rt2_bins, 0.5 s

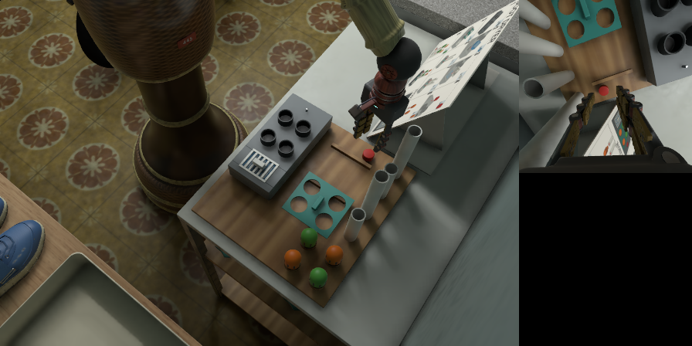R 744 163 107, -1 -1 -100, -100 8 1, 46. Camera 1053 -411 1067, -38 28 -88, 64 76 -3

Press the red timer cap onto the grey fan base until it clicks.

0 130 132 116 127 129 132 166
